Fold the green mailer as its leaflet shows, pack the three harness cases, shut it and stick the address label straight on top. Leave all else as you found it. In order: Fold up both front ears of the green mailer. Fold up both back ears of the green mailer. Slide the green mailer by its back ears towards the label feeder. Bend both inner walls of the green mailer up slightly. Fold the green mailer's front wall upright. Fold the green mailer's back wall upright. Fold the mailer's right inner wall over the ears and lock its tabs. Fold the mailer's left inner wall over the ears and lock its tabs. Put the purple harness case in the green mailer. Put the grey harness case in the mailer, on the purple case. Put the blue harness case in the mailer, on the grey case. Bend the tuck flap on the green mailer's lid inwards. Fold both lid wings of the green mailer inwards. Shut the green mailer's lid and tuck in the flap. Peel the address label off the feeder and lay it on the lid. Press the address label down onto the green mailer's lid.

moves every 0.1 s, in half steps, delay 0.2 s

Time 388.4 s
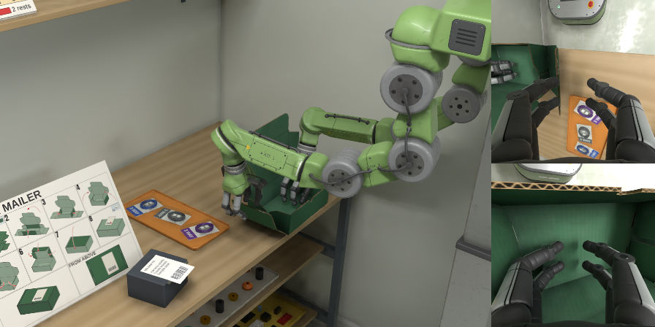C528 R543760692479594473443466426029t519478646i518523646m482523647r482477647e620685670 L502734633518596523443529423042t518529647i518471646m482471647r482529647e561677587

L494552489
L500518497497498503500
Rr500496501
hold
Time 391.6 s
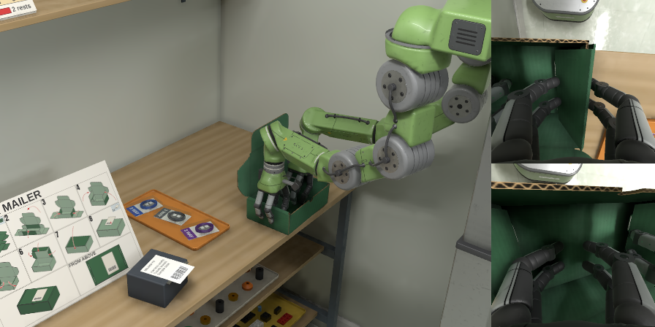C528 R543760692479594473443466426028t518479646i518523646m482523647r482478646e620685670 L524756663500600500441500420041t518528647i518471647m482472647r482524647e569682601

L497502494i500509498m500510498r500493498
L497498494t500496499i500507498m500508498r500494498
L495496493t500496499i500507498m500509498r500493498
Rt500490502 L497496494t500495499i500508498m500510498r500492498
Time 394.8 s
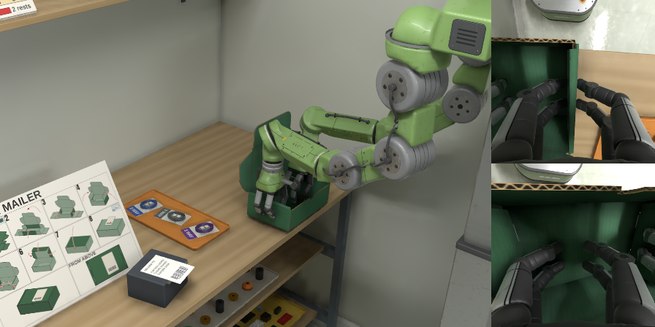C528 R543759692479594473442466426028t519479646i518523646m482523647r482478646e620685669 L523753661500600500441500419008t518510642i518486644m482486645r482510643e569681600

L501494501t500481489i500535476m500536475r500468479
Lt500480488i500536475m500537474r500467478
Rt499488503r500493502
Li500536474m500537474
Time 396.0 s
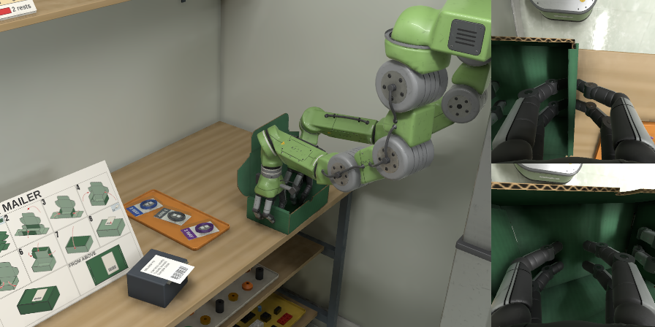C528 R542760692479594473442466426030t518477647i518523646m482523647r482476647e620685669 L522758661500600500441500419003t518508641i518489643m482489644r482508641e568682600

Rt500491503
Rr500496501
Rt500492502
Rr500496501 L503508500t501483492r500470482
Rr500497501 L503516500
Rt500492502 L503526500
L501536499t500481489i500533477r500469480
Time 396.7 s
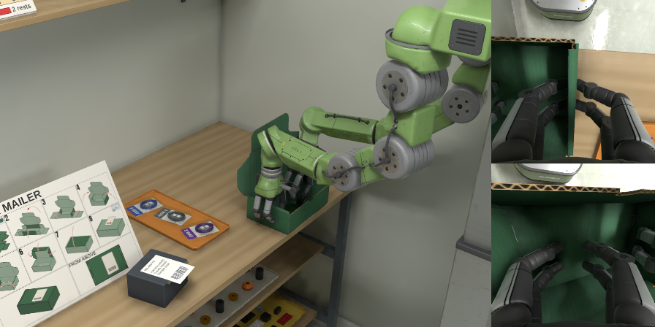C528 R543759692479594473443466426030t518477647i518523646m482523647r482476647e620685670 L522758661500600500441500419002t518508641i518489643m482489644r482508641e568682600

Rt500493502 L503542497
Rr500498500
hold
Rt501494501r500499500 L503540497
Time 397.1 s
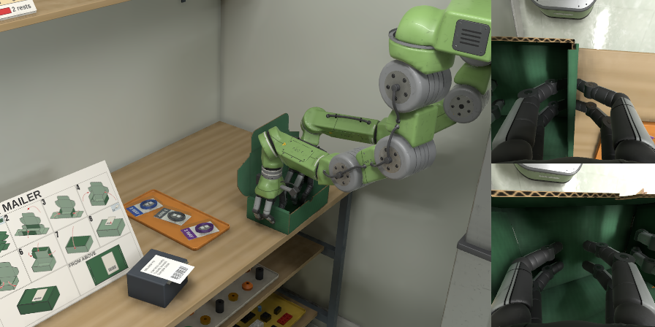C528 R543759691478594473443466425030t518477647i518523646m482523647r482476647e620685670 L522758661499600501441500420002t519508640i518490642m482490643r482507640e568682601

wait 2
Rr500499500
Rr500499500 Lt500485493i500529483m500531481r500473486
Rr500500501 Lt500488495i500525487m500526485r500478490
Rr500501500 Lt500490496i500522489m500523487r500480491
Rt501494502 L503542497t500491497i500519491m500521489r500482493
Lt500492497i500518492m500520490r500483494
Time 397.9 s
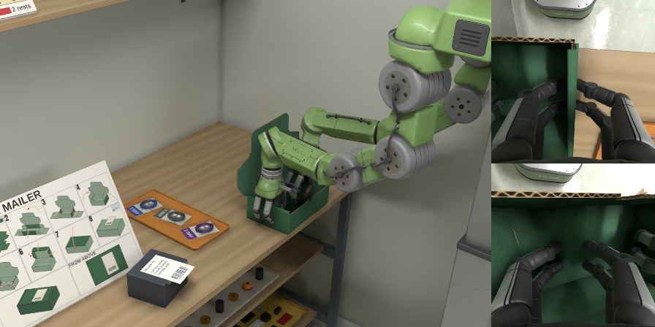C528 R543760691478594473443466425029t518478646i518523646m482523647r482476647e620685670 L522758661499600501441501420002t519508640i518490642m482489643r482508640e568683601

Lt500492497i500516493m500518491r500484494
Rt501494502 L501540496i500515494m500517492r500484494
Lt500492497i500514494m500516493r500484494
Lm500515494
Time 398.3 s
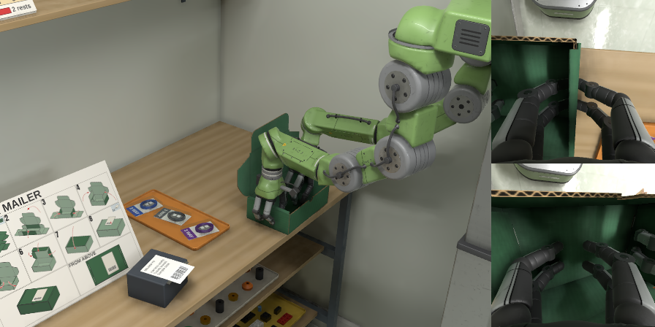C528 R543760692479594473443466425029t518478646i518523646m482523647r482477647e620685670 L522759661499600501441501419003t519510641i518491641m482491642r482509641e568683601

hold
Li500513495r500485494
R501514499503500497500 L501528496t500495498i500508497m500509497r500490497
R500518497512500490500 L501516496t500499500i500502500m500502500r500498500
R498518496520498483500 L498506496t500501500i500499500m500499500r500500501
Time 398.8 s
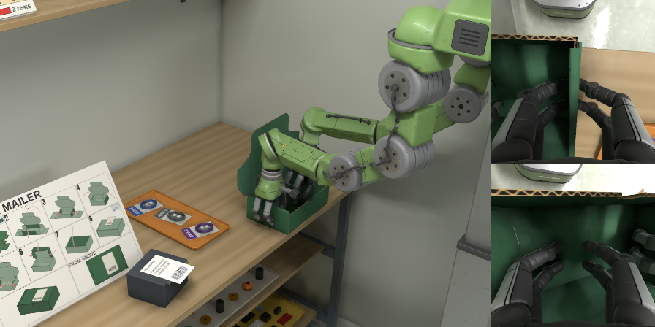C528 R543760692479594473443466425029t519478646i518523646m482523647r482477647e620685670 L522759661499600501441500419003t519510642i518491641m482491641r482510641e568683601

R500518494520498483500 L496500496i500501500m500501500r500499500
R500518494519498485500 L497496494i500501499m500501499r500499499
R501520496516498488500t499490503 L497494494i500502499r500499499
R504520496515500489500 L497496494t500499500i500503499m500503499
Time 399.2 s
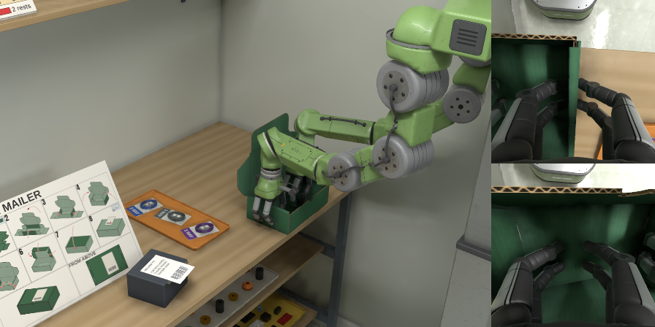C528 R543761692488598485441481422026t519480646i518523646m482523647r482479646e617684668 L522759661500600500441500419007t519512642i518488642m482488642r482511642e568683601

R506520497515500489500r500497501 L498498493i500504498m500505498
R506520497511498491500t499489503r500496502 L498500493i500505498m500506498
R507520498505498494500t499488503 Li500507497m500507497
Rt499489503r500496502 Lm500508497
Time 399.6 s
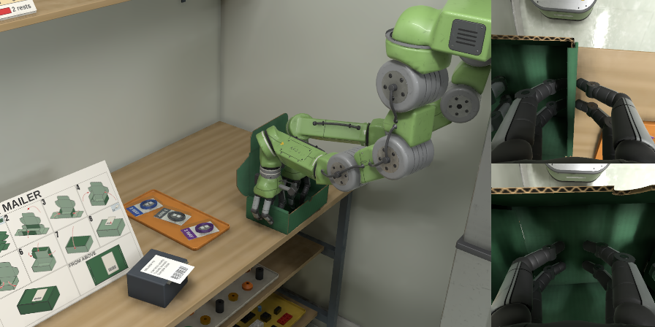C528 R542761691498600497440497420026t519481645i518523646m482522647r482480645e614683666 L521758661500600500441500419008t519511642i518486643m482486643r482510641e568682601

Ri500500501r500496502 Li500508497m500509496
Li500509496m500509496
Rm500502501r500495502 Li500509496m500510496
Li500509496m500510496
Rt499492502i500501501 Lt500502500i500507496m500507495r500502500
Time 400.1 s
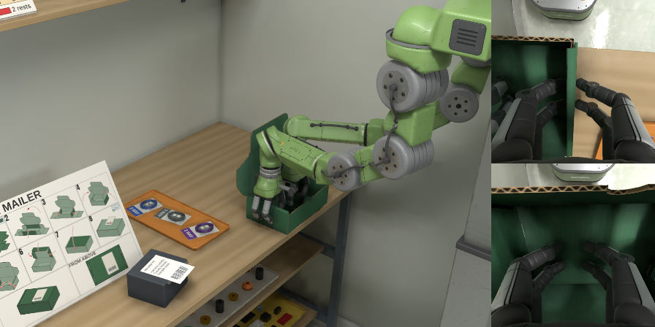C528 R542761691500600500441500420029t518477647i518522646m482522646r482479646e612683665 L521758661500600501441501419007t519511642i518487642m482487643r482510641e568682601

R510520501500500500500 L500500500m500507495
Rt499493502r500494502 L500500503t500502500
Rm500503501 L497500497i500506496
L495500493
Rt500494502 L494500492i500504497
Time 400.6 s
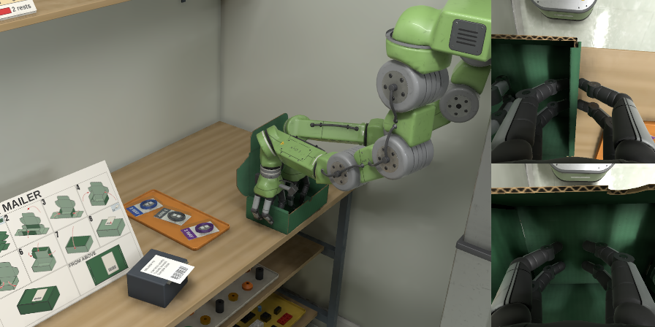C528 R542761691500600500440500420029t518477647i518522646m482522646r482479646e613683665 L522758661500600500441500419007t519513642i518489641m482489641r482512641e567682601

Rr500493502 L494500492m500505498
L494500492
Rt500494502i500501501m500503501
Rr500492502
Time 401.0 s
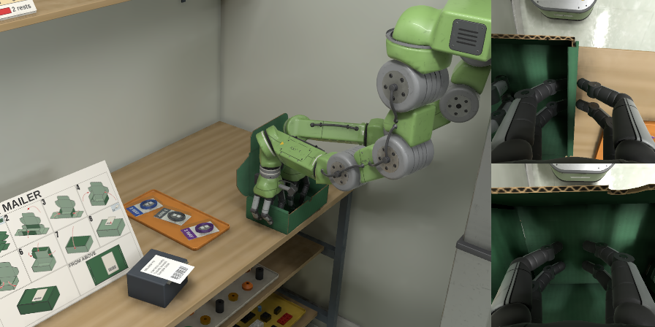C528 R542761691500600500440500420029t518477647i518522647m482522646r482479646e613683665 L521758661500600500441501419009t519513642i518488641m482488641r482512641e567682601

Rt500495502 Li500507497
Rm500504501 L497502494t500503500i500504498m500505498r500502500
L498502496m500504498
L500502497
L501502499497502500500i500503498
L500502500
Li500502499m500503499
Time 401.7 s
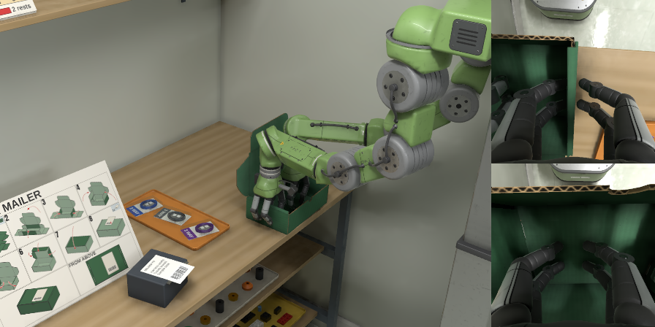C528 R542761691500600500441500419029t518477647i518523647m482522647r482478646e613683665 L521758661500600500441500419013t519516642i518487641m482487641r482514641e567682601

Rt500495501r500493502 L500500497500500500500m500502499
hold
Rt500496501 Li500501500m500501500
L500500497502500504500
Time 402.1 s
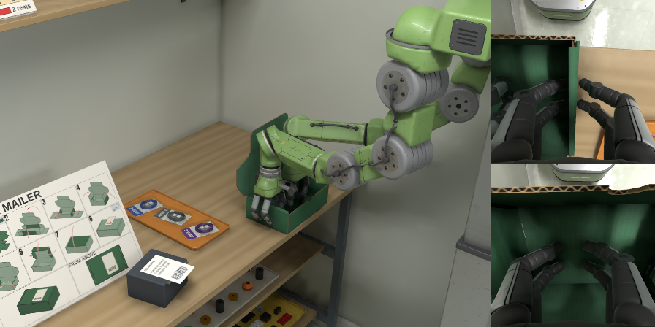C528 R542761691500600500441500419029t518477647i518522647m482522647r482478646e613683665 L521758661500600500440500420013t519516642i518487641m482487641r482514641e567682601

L503492497511500515500i500501500m500501500
L504486498518498525500i500501500
L504484496521498527500m500501499
L504484496521500527500
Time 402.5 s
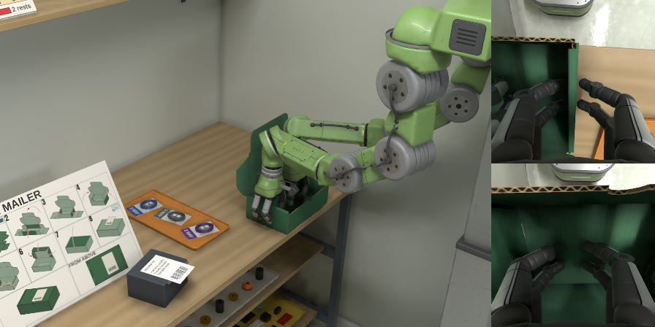C528 R542761691499600500441499419029t518477647i518522647m482522647r482477646e613683665 L521757661495600504440500420014t519516642i518486641m482486642r482514641e570683598

Ri500502501 L504486496520500529500i500501499
L504488496521500530500
Rr500493503 L505488494521500530500m500501500
Rt500497502 L505488494521500530500i500503499
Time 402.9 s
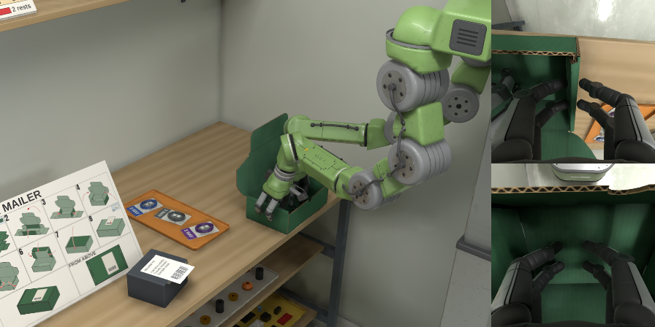C528 R542761691499600500441499419029t518477647i518522647m482523647r482477646e613683665 L522753661474595519441500420015t519516642i518485642m482486641r482514641e580688586

Rt500497502 L504488496520500529500
Rt500497501 L504490496518496527500i500505498m500499500
Rr500492502 L504494496514492529500i500506498
Rm500502500 L503498497510486528500
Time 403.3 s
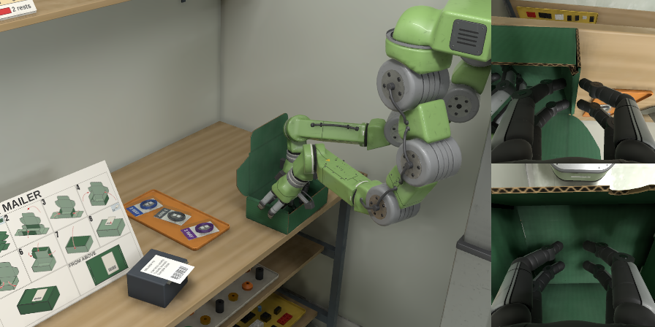C528 R542761691499600500441500419029t518478647i518523647m482524647r482478647e613683665 L522749661455583533441500419017t519516642i518483643m482487641r482514641e588690574

Ri500501500m500501500 L501500499504482522500i500507497
L501500499502484518500
Rr500492502 L500502497501488511500i500507497
L499502499500492506500
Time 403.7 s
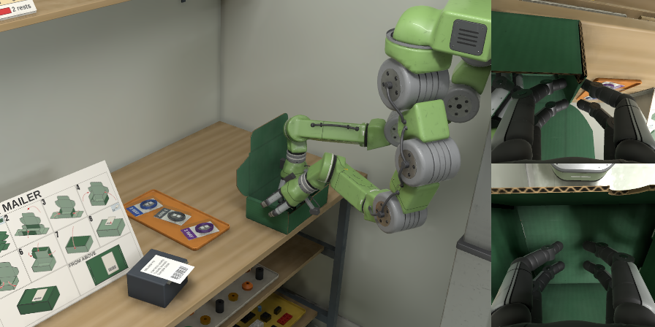C528 R542761691499600500441500419029t518478647i518523647m482524647r482478647e613683665 L522747660437570534449496414017t519516642i518483642m482486641r482514641e590691569

Li500508497
Ri500501501m500500501 L499502499499500501500
Rm500499501
hold
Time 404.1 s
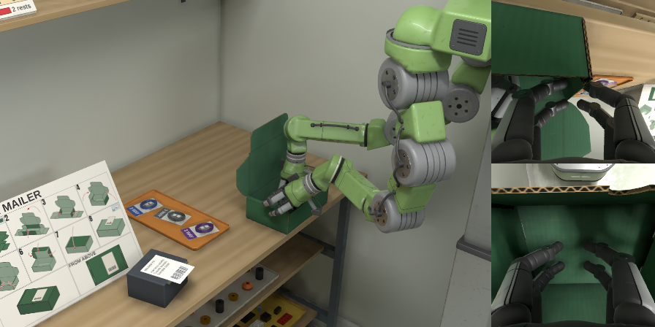C528 R542761691499600500441500419029t518478647i518523646m482524647r482478647e613683665 L523747660431565531455494411016t519516642i518484642m482486641r482514641e590692569

Lt500504504i500493504m500495505r500505505
Rm500499500r500492502 Li500492505
Lt499502503i500492504m500497504
L499504499t499498501i500496502m500502501r500498501
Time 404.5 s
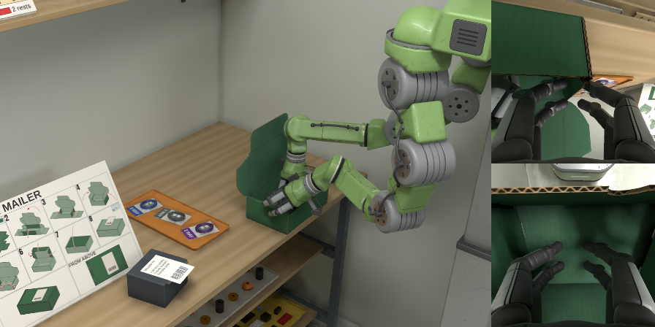C528 R542761691499600500441500419029t518477647i518522647m482523647r482477647e613683665 L523747660431565531455494411020t519518644i518482643m482483644r482517644e590692569

Rt500498501m500499500 Lt500497501m500504501r500496501
Lt500496500m500504500
Ri500502501 Lt500496500m500505500r500496500
Rt500499500 Lt500495500m500506500r500494500
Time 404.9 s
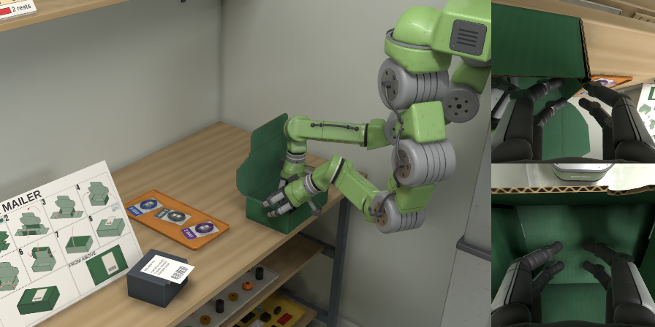C528 R542761691499600500441500419029t518477647i518522647m482523647r482477647e613683665 L522747660431565531455494411026t518517647i518475646m482483647r482517647e590692569

Rm500498500 Lt500496500
Lt500496500m500505500r500495500
Rr500493502 Lt500495500m500506500r500494500
Ri500503501 Lm500501500r500494500
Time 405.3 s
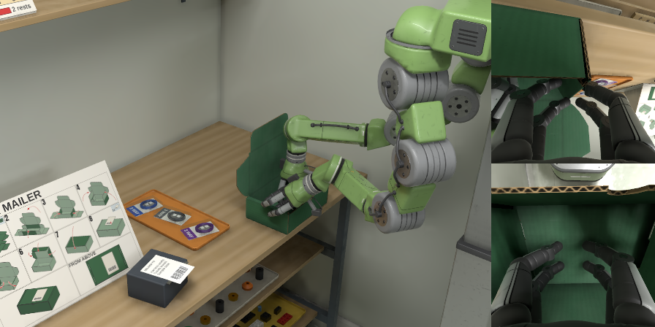C528 R542761691499600500441500419029t518477646i518522646m482523647r482477647e613683665 L522747660431565531455494411021t518512646i518475646m482489647r482511647e590692569

Lt500499500m500502499r500497500
Lt500489494i500517495m500518491r500486492
Rt500500501 Lt500477486i500535484m500535478r500470479
Lt500467477i500548471m500547462r500460465
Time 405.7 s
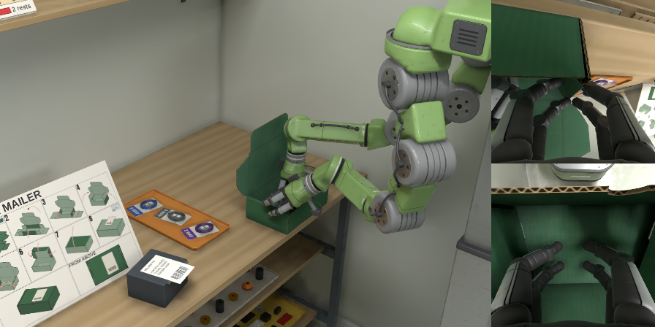C528 R542761691499600500441499419029t518477646i518522646m482523647r482477646e613683665 L522747660431565531455493411019t518510647i518475647m482490647r482506647e590692569

Rm500497500 Li500537478m500548461r500465471
Li500532481m500547463r500468473
Lt500468478
hold
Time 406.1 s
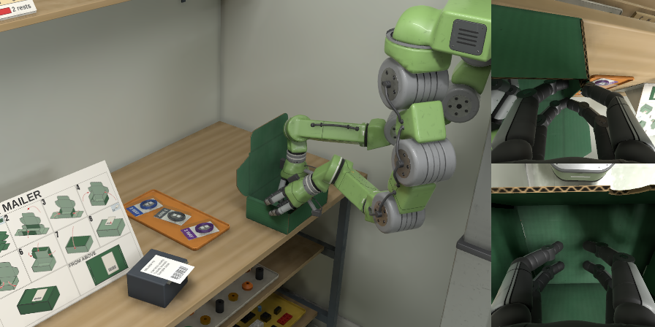C528 R542761691499600500441499419029t518478647i518523647m482523647r482477647e613683665 L523747660431565531454493412004t518507645i518487643m482489647r482497641e590692569

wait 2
Rr500494502 L496504499497496494500
L496506499492494490500
L493510499491494486500
Rm500497499 L493514499489494485500
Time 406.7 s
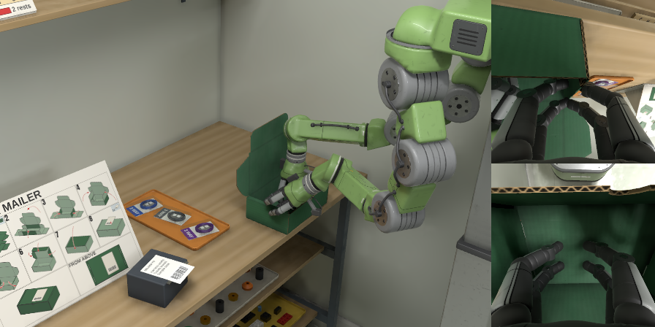C528 R542761691499600500441499419029t518478647i518523647m482523647r482477647e613683665 L522747660432567530454493411004t518507645i518487643m482489647r482497641e590692569

L493518499489494485500
L491522498488494484500
Rm500502500 L491526498488494484500t501470479i500534477r500470476
Rt500498500i500501501 L491528498486494482500
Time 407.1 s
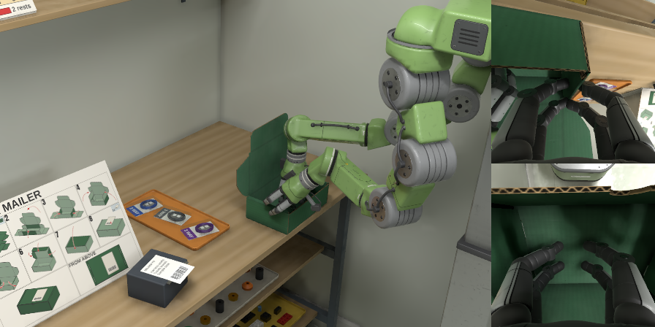C528 R542761691499600500441500419029t518478647i518523647m482520646r482477647e612683665 L522747660437573525455492411003t518507645i518488643m482488647r482496639e589691573

L491532498485494481500
L490534496485494481500t500470479r500472479
hold
hold
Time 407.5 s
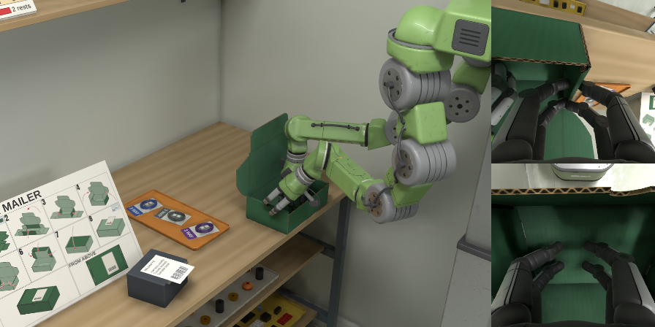C528 R542761691499600500441499420030t518477646i518523647m482522646r482477647e612683665 L522748660442579520456490411002t518508645i518489643m482486647r482495638e587690577

Rt500499501 L493532496492496490500
hold
hold
Ri500500501r500495502 L493532496491496486500
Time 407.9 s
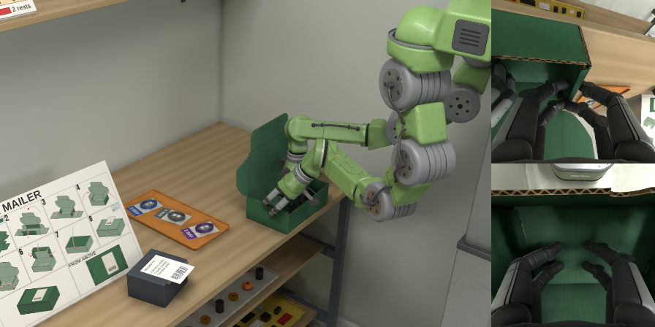C528 R542761691498600500441499420030t518477647i518523647m482522646r482477647e613683665 L522748660444581519456490411003t517508645i518489643m482486647r482494637e586690579

L491534498486496482500
L491536498485496481500
L491536498486496482500m500551462r500476484
L493532496490496488500i500532479r500480487
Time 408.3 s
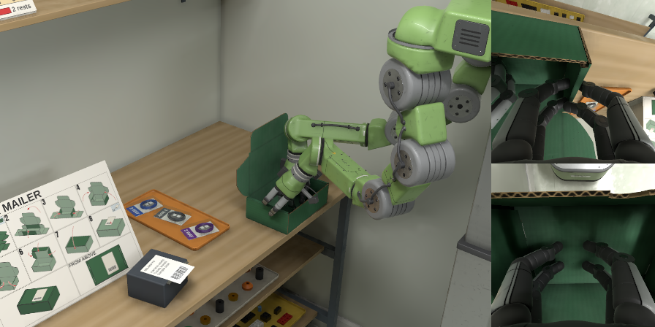C528 R542761691499600500441499420030t518477647i518523647m482522646r482477647e612683665 L522749660448584516455489411002t517508645i518490642m482485648r482489634e585690581

L494530495
hold
Rr500496502
Rt501499500
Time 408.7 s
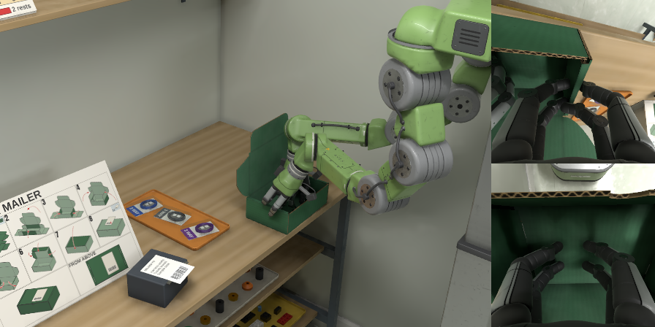C528 R542761691499600500441499420030t518477647i518523647m482522646r482477647e613683665 L521749661453587512455488412002t517508645i518490642m482485648r482488633e583689584

hold
Ri500499500 L495528493
Rr500496501e504502498 L497518497e499508504
L499510499
L500508500497496497500
hold
Rt499500501
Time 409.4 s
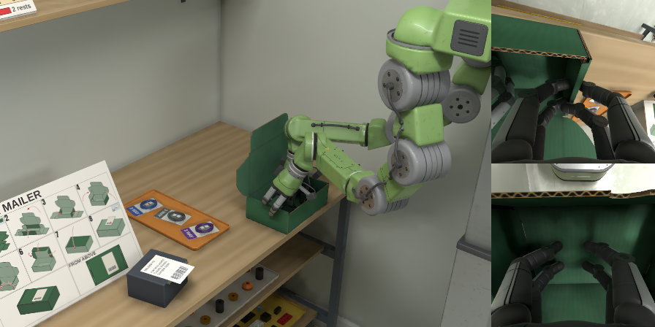C528 R542761691499600500441500420030t519477646i518523646m482522646r482477647e613683665 L521749661453588511455487412003t517508645i518490642m482485648r482488633e583690585

Rr500497502
Lt501485491i500514492m500537478r500481488
Ri500498501 Lt500516499i500492498m500496498
Rt499500500 Lt500513497m500492499
Lt500513497i500492498m500492498
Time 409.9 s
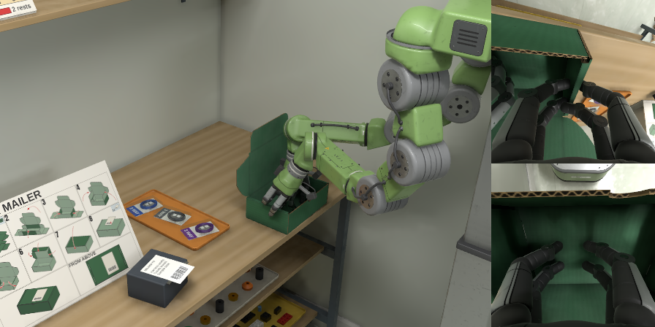C528 R542761691500600500441500420030t519477647i518523647m482522646r482477647e613682665 L521749661453588511455487411004t517509645i518489642m482484648r482488633e583690585

Lt500510501i500489500m500495499
Lt501504503i500490504
Rr500498501 Lt501501504i500496504
L499500501i500501503m500500499
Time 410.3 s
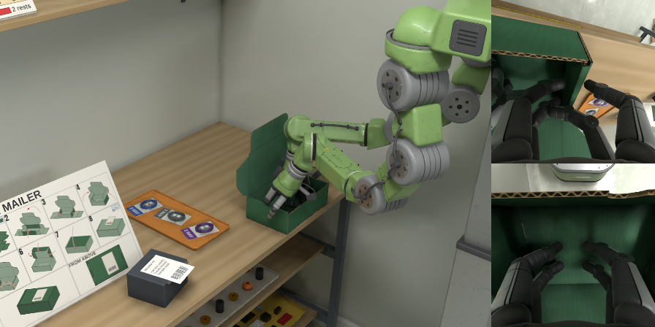C528 R542761691499600500441500420030t518477647i518523647m482522646r482477647e613682665 L521750660454588510456487411030t517525643i518479640m482471647r482471623e583690585

Ri500498500 Li500501503
Rt500501500
Li500499502m500501500
Rr500499501
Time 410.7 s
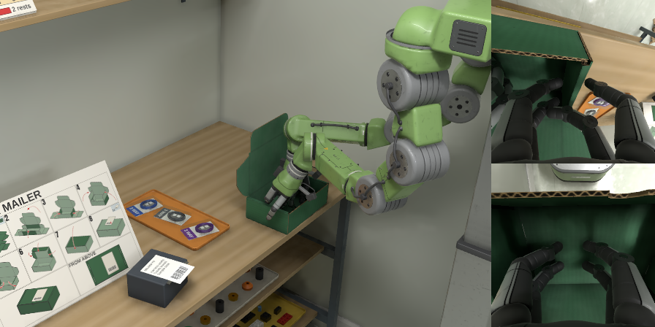C528 R542761691499600500441500420030t518477647i518523647m482522646r482477647e613682665 L521750660454588510456487411032t518525646i518476645m482470647r482470622e583690585

hold
Rt501501500
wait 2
L499502501
hold
Ri500497500
Rr500500502
hold
R509498502 L500502500
R512458505t500499500 L500506500
R513422512i500500501 L501506501
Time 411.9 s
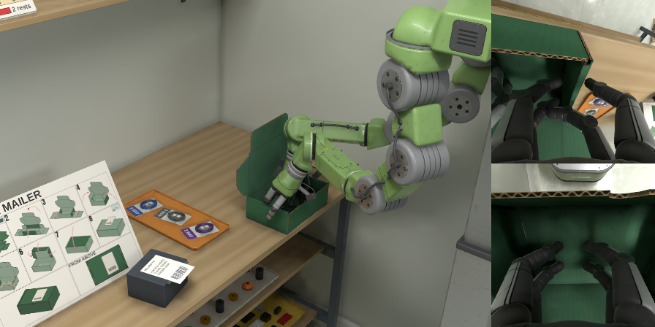C528 R542761691500600500440500420028t519478647i518522647m482522646r482478647e613682665 L521750661454588510456487411033t518525646i518475646m482469647r482470622e583690585

R521414522i500502500r500500499 L503502500
R533428535r500501498
R543446550
R547470559
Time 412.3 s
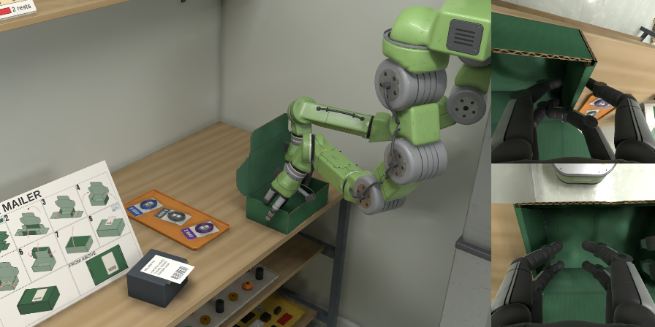C528 R546746695499600500441499419028t519477647i518522647m482522646r482477648e617681665 L521751661454588510456487411033t518525646i518475646m482469647r482470622e583690585

R542492560
R535510548
R523520529
R513526512
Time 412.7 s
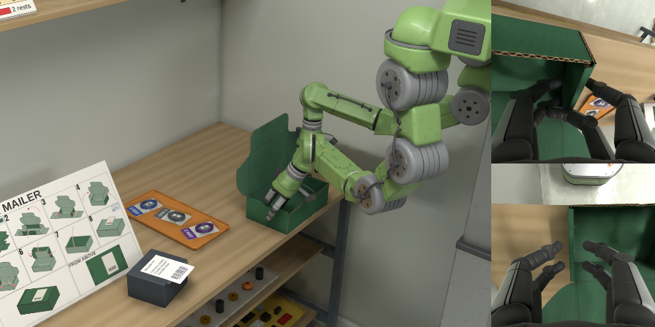C528 R555742708499600499441499420029t519477647i518522647m482522646r482478646e621680668 L521751661454588510456487411033t518525646i518475646m482469647r482470622e583690585

R506528503
R506528500
R506528500m500501502 L500502500
Ri500501502m500502502
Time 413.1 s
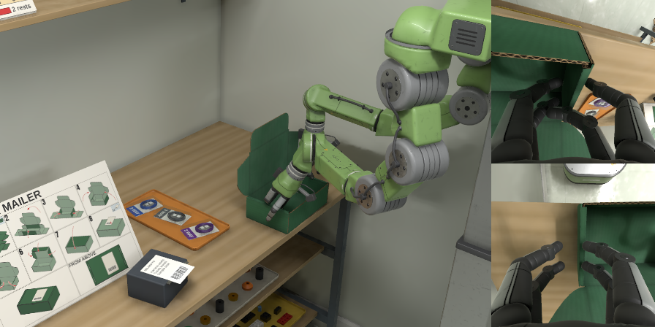C528 R557745710499600499441499419029t519477647i518522645m482521645r482478646e622681669 L521751660454588510456487411033t518525646i518475646m482469647r482470622e583690585

Ri500502503m500503503
hold
Ri500503503m500504503
R508524500i500503504m500504504
